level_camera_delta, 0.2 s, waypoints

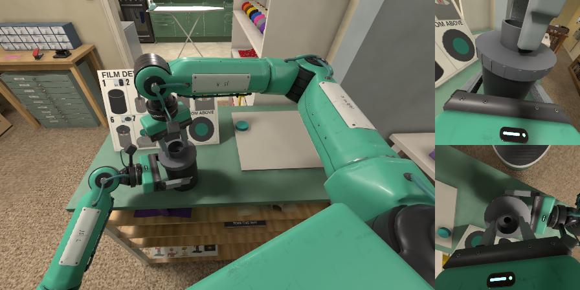R -118 364 351, 4 100 3, -81 5 -59, 49. L -117 461 354, 89 26 38, 39 1 -92, 98. Camera 1366, 0 71 70, 100 0 0

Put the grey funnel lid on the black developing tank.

R502502501500500500487 L500501500500500500488
